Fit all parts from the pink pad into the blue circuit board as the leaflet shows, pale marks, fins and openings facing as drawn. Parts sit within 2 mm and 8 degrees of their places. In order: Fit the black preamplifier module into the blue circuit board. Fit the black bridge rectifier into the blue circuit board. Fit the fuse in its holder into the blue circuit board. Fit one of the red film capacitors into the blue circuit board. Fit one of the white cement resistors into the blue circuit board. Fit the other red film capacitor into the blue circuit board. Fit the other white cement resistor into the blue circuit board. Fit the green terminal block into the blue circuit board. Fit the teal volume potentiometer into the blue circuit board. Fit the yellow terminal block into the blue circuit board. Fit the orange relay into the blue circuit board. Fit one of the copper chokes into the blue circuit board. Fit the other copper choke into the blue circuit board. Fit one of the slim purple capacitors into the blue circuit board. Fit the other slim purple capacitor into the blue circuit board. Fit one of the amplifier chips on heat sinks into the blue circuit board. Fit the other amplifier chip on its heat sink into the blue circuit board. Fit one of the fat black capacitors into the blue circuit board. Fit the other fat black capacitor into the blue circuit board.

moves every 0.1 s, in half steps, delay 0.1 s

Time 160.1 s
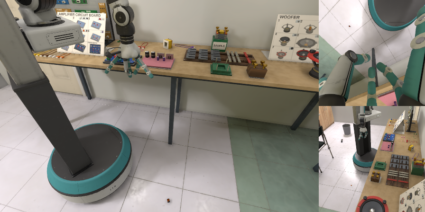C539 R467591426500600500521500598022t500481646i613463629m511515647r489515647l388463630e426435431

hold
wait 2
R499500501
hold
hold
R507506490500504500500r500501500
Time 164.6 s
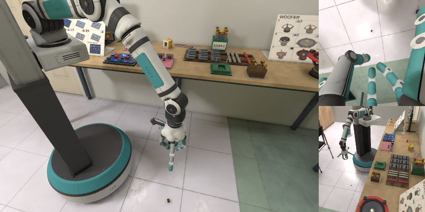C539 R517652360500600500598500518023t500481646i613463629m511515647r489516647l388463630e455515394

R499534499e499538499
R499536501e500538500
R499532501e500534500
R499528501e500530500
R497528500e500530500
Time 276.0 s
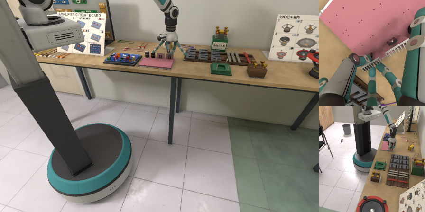C539 R519602521500600500523500597016t500484648i611464631m509513647r491513648l387463629e450477479

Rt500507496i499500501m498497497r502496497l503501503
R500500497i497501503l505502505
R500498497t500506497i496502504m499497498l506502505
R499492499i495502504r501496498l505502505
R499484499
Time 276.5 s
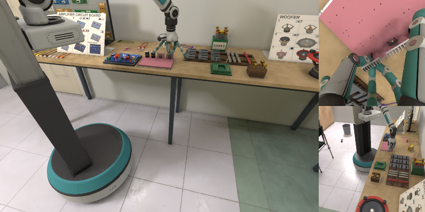C539 R519602521500600500523500597016t500485647i607465635m509514646r491513647l393465635e450477479

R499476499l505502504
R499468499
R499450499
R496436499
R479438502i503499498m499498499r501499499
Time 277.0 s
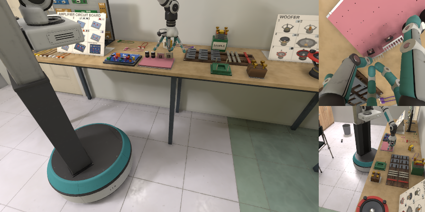C539 R519591521500600500523500597008t500490644i601467639m508511645r492510645l398467638e447470478

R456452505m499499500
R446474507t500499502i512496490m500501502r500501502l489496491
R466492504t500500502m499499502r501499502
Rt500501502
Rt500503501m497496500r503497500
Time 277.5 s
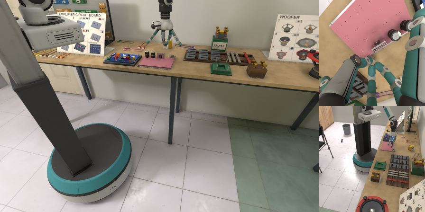C539 R510585523500600500523500597007t500491646i612464630m508510647r493510647l389464631e442462477

Rt500504500m497496500r503496500
Rt500502500m499499500r501499500
R500498500500496500500t500493500m501503500r498503500
R501498501500490500500t500489500m504506499r496507499
R507500504500480500500t500486500m505509499r494509499
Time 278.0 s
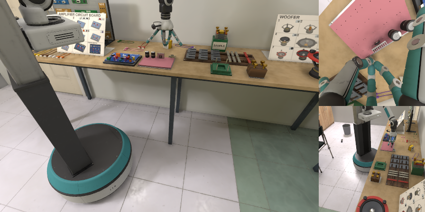C539 R511585523500600500520500598010t500488647i613463629m508510647r492510647l389464631e442462478

R510502507501470499500t500487500m507510500r493510500
R514508511501460499500t500488500m507510500r493510500
R519512515500452500500t500489500m507510500r493510500
R520516516500444500500t500489500m507510500r493510500
R523520516500438500500t500491500m506508500r494508500
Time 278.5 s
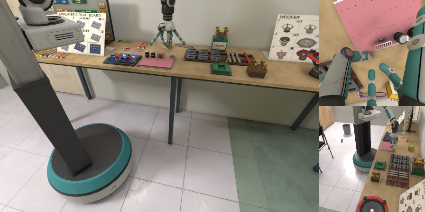C539 R516589527500600500475500597048t500467647i613463629m518525646r481525646l389464631e445468480

R523524516500438500500
R522528518501440499500
R520530516501444499500
R519530515501446499500
R517532514501452499500
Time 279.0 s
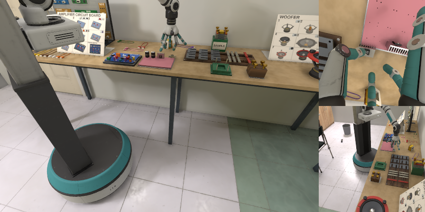C539 R521596531500600500432500573056t500463647i613463629m521529646r479529646l389464631e449480483

R514532511501458499500
R512530508500466500500
R510524507500472500500
R507516504501480499500
R504506501501488499500
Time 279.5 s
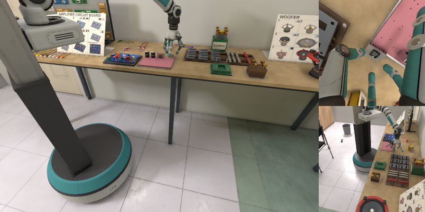C539 R525604534500600500412500548057t500463647i613463629m521529646r479529646l389464631e451490485

R501500499
hold
R499498499500500500500
R499498499
hold
R500506497
R500518497
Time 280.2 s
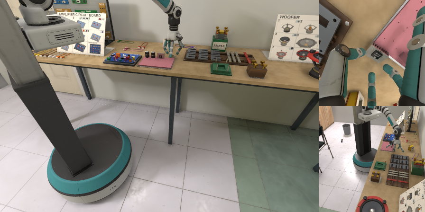C539 R525605534500600500412500547057t500463647i613463629m521529646r479529646l389464631e451491485

R500524497
R500522500
R499516499
R499508499
R500502497
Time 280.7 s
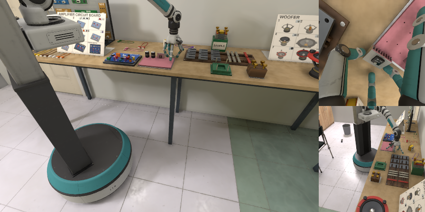C539 R525610534500600500412500547057t500463647i613463629m521529646r479529646l389464631e452495485

hold
R499498499
Rt500502500m499499500r501499500
Rt500505500m497497500r503497500
hold
Rt500504500m497497500r502497500
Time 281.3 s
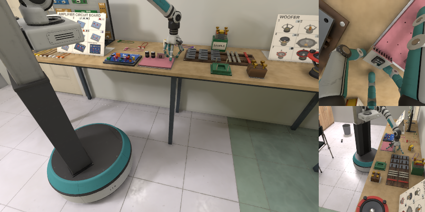C539 R525610534500600500412500547051t500467647i613463629m520528647r480527646l389464631e452495485

Rt500502499m500499499r500500499
Rt500504498i498501502m498496498r501498499l501500501
Rt500505498i494502505m498495498l504502504
Ri493502506r502498499l506502505
Ri494502505l506502505
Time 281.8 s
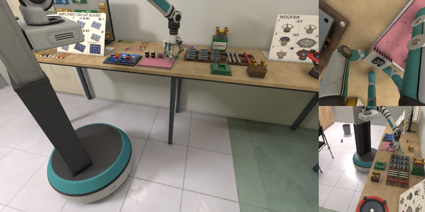C539 R525610534500600500412500547048t500468646i608465633m519528646r482525645l392465634e452495485

Ri494502505r501499500l505502504
Ri494502505l505502504
Ri494502504m498494499l505502503
Ri497501502
hold
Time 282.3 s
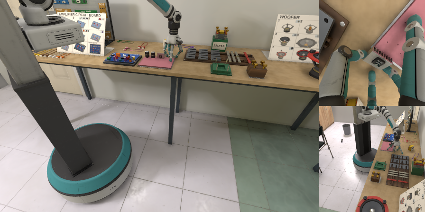C539 R525610534500600500412500547047t500469646i601467639m519528647r483524645l400468639e452495485

R500494500i497501502m497494498r500499500l505501503
R500492503t500505499l506502504
R499494510500504500500
R496496513500506500500
R496500513
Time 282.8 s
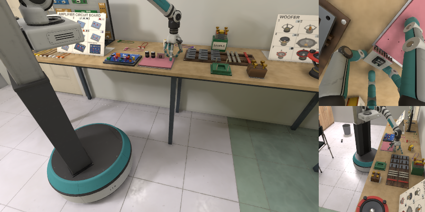C539 R525610536500600500413500549047t500469647i598468641m519528647r483523645l406470643e452496486

R497500509
R497502503
R497502497
R497502494
R497502494
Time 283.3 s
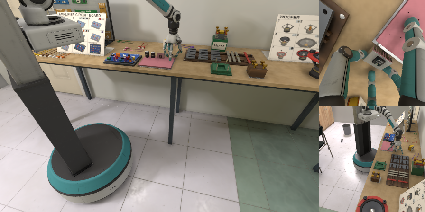C539 R525610538500600500413500550047t500469647i598468641m519528647r483523645l406470643e452497487

R497502494
R497504494
hold
R500504494
hold
hold
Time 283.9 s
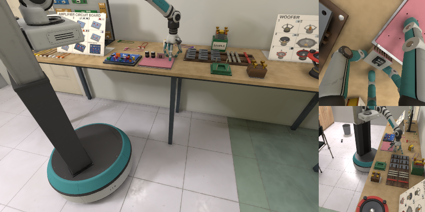C539 R525611537500600499413500550047t500469647i598468641m519528647r483523645l406470643e452498487

R497502492
R495502487
R495502487
R497500489
R498496490
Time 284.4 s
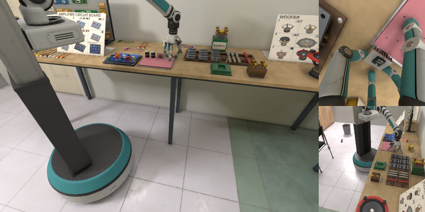C539 R524610536500600499413500550047t500469647i597468641m519528647r483523645l406470643e452496486

R497494492i499500500m498492498r501500500
R498492493
R498490493
R498488493i497501501m500492498
R500488492
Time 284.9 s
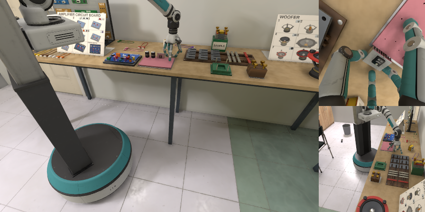C539 R524609535500600500413500550046t500469647i596469642m517528647r484523645l406470643e452493485

R498490490
R497492492
R497492492
R498492490
R498492490
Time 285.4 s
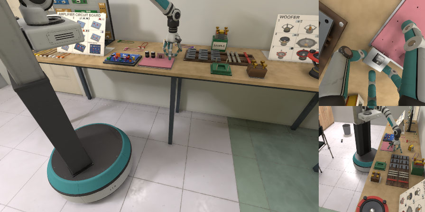C539 R524607534500600500413500550046t500469647i593470643m518528647r484523645l406470643e451490485

R498492490
R498492490
R498494490m501492498
R497494492
R497496492
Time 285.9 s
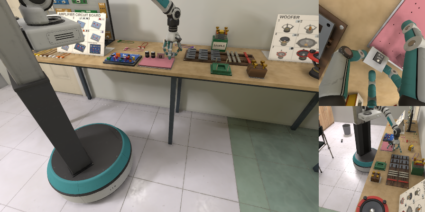C539 R523605532500600500413500550046t500469647i593470643m519528647r484523645l406470643e451488484

R497496492
R497496492
R498492496
R500488500
R499486501m498492497
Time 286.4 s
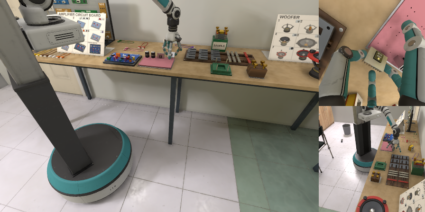C539 R523604531500600500413500550046t500469647i593470643m521527647r484523645l406470643e451486483

R500488500
R499492499t500504498m496493497
hold
hold
hold
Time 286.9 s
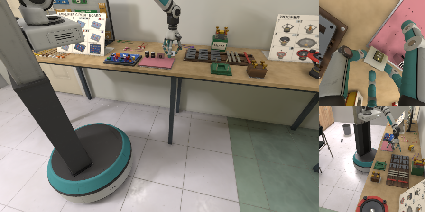C539 R523602531500600500413500550047t500468647i593470643m521527647r484523645l406470643e451485483

R500500503
R500502508m496494498
R500504514
R503506514
R502512507
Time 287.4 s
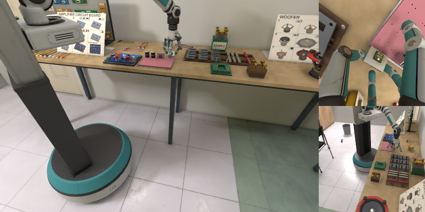C539 R523603533500600500413500550046t500468646i593470643m520527647r484523645l406470643e451488485

R500512503
R498506496
R497502492
R497496489
R497494492
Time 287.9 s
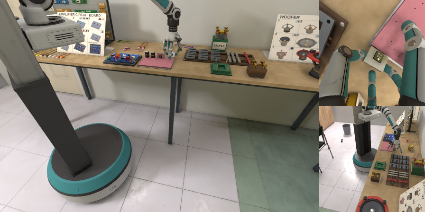C539 R523606533500600500413500550046t500468646i593470643m519527647r484523645l406470643e451489484

R498494493
R498494493
R497492492
R497492492
R497494492
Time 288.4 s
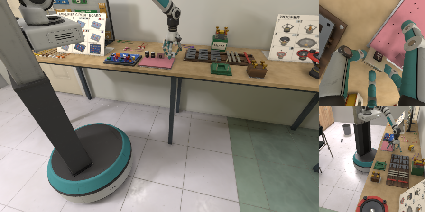C539 R523605532500600500413500550046t500468646i593470643m519527647r484523645l406470643e451487484

R498496493
R498496493
R497494494
R497492497
R500490500
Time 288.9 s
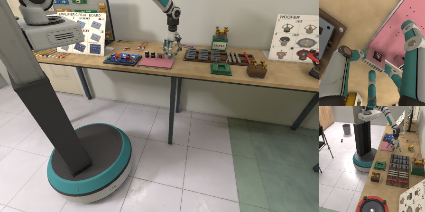C539 R523604531500600500413500550046t500468646i593470643m519527647r484523645l406470643e451486483

hold
R500496500
hold
hold
R502498504
R505500510
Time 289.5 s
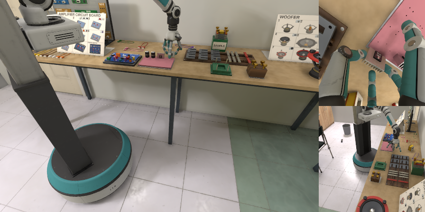C539 R523603531500600500413500550046t500468646i593470643m519527647r484523645l406470643e451486483

R505504513
R505506510
R502506504
R500504500
R498502496
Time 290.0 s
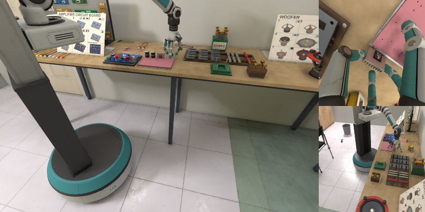C539 R524605534500600500413500550046t500468646i593470643m519527647r484523645l406470643e451490485

R498500493
R498496490
R497494492
R497492492
R497492492
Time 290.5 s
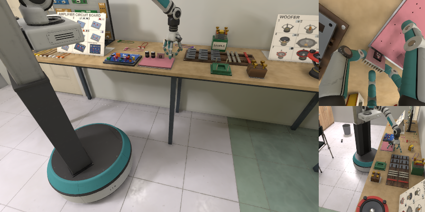C539 R524605532500600500413500550046t500468646i593470643m519527647r484523645l406470643e451488484

R498494490
R498496490
R497496492
R497494492
R497494492
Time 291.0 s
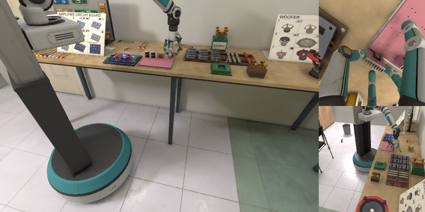C539 R524604530500600500413500550046t500468646i593470643m519527647r484523645l406470643e451486483

R497494492
R498494496
R499490499
R500484500
R500482500
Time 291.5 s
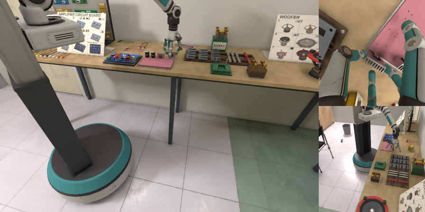C539 R523602530500600500413500550046t500468646i593470643m519527647r484523645l406470643e451484483

R499488499
R499494499
hold
hold
R499486499
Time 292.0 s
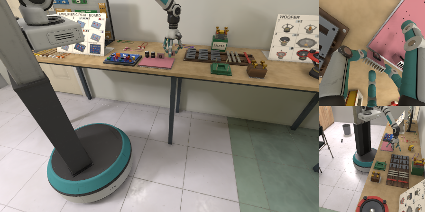C539 R523600530500600500413500550046t500468646i593470643m519527647r484523645l406470643e451484482

R499472499
R497450500
R491440497
R473446499
R448464500500502500500
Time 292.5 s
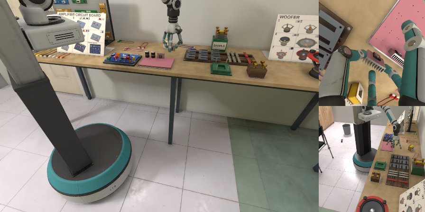C539 R521589530500600500413500550046t500468646i593470643m519527647r484523645l406470643e447474481

R417480504
R393492503
R376498504
R370498504
R367498504499502501500
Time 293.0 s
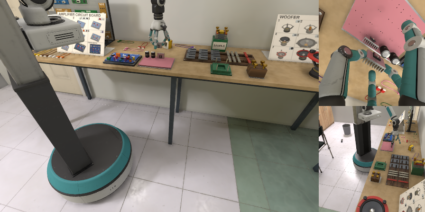C539 R493587531501600501414500550046t500468646i593470643m519527647r484523645l406470643e434456482

R369498505
R374498505
R387500503
R412510502501502501500
R441524502
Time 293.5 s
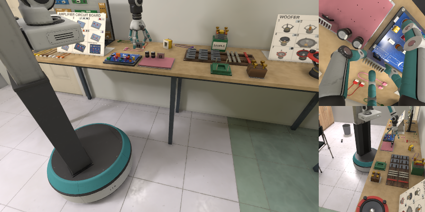C539 R461588533501600500414500552046t500468646i593470643m519527647r484523645l406470643e420446484

R469542498
R489552497
R497542497
R500526497
R500510497
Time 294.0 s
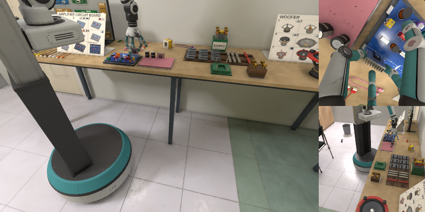C539 R457599533500600500415500552046t500468646i593470643m519527647r484523645l406470643e422451488

hold
R501498499
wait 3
R501500499
R501502499500498500500
R501504499
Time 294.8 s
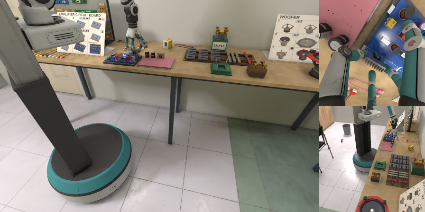C539 R457600533500600500414500552046t500468646i593470643m519527647r484523645l406470643e422452489

R500504497
R500504497
R498504496
hold
R500500497
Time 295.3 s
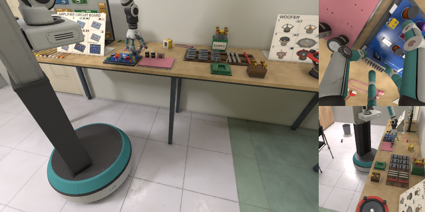C539 R457601533500600500414500551046t500468646i593470643m519527647r484523645l406470643e423453490

hold
hold
R499500499t500506498i501500500m496492496r501498499l499500499
Rm496492497
R500500497t500502499m499497499r500499500
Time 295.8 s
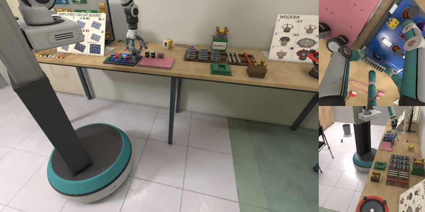C539 R457602533500600500414500551046t500468646i594469643m519527646r484522645l406470643e423453490

Rt500499500i499500500m501501501r499501501l500500501
Rm501501500r499502501l501500501
Rt500499500r499502500l501500501
Rt500499500m501501500r499503500
Rt500499500r499502500
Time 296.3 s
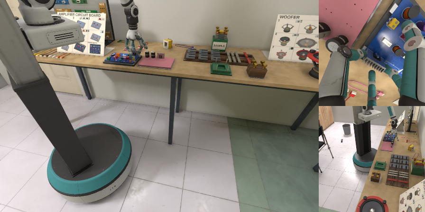C539 R457602533500600500414500551049t500467647i593470643m520529647r483524645l406470644e423453490

R500492497t500499500
R500486497i504499498r499501500l497499498
R500480497i510497494m500499500r498502501l491497494
R500472497i511496493r497503501l489496493
R501456499i511497493l489496492
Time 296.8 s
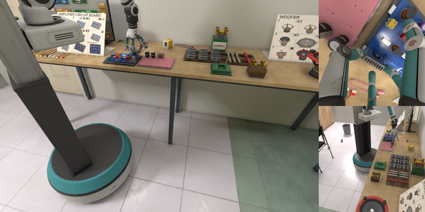C539 R457599533500600500414500551052t500466647i599468640m520529647r482526645l401468641e421451488

R503446497500502500500t500502500i512496491m499498500r500500501l488496490
R517452494500514500500t500505500m497496500r503496501
R537466490500530500500t500508500m495493500r505493501
R568482487500552500500t500510500m494491500r506491500
R591492482500572500500t500511500m493490500r506491500
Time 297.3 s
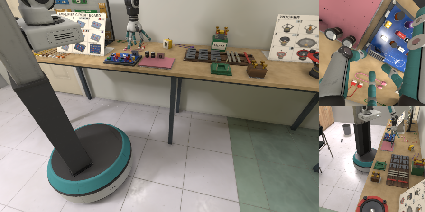C539 R463588532500600500423500564042t500472647i612463630m517524647r483523647l388464630e422447483

R610500477500588500500t500508497i499500500m495493497r505493497l501500501
R618500477500596500500t500501500i500500499m499499500r501499500l499500500
R615498477500594500500t500501501i501500499m499498500r501498500
R606498479500584500500t500506498i500501500m496495498r504495498l501500501
R582504484501564499500t500519490i498501502m490486491r510486491l504501503
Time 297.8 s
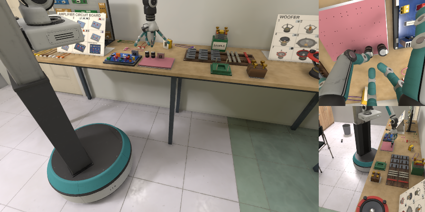C539 R495588526499600500502500600023t500481646i613463629m512516646r489516646l388464630e436457480

R555514489500544497500t500501500i501500500m500499500r501500500l499500499
R525528494500524497500t500504498i498500502m498497498r502497498l500501500
R508540497t500490506i502499499m504507505r496507505l497499497
R501534499500502500500
R499524499
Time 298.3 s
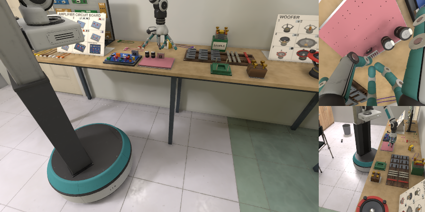C539 R503595525500600500523500597014t500486644i612464630m509512645r491512645l388464630e442464481

Rt500497501
R499502499
hold
hold
R501508499
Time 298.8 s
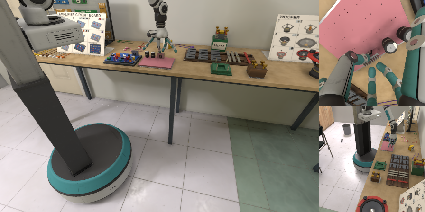C539 R503597525500600500524500597022t500481646i611464631m511515647r489515647l387463629e442465481

R503518497
R501520496
R500516497t500501500m499498500r501498500
R499508499t500505500m497496500r503496500
R499502499r503495500
